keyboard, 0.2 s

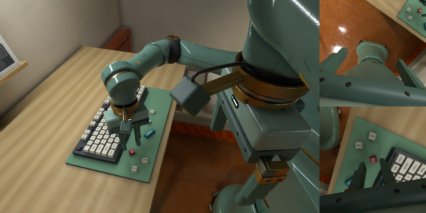R -72 481 350, 6 99 -15, -92 0 -39, 31. L 109 245 159, 0 100 0, -8 0 100, 110. Base. Camera 537, 2 69 73, 100 -3 0

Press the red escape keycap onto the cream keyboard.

R> d2 f14 s6 q2
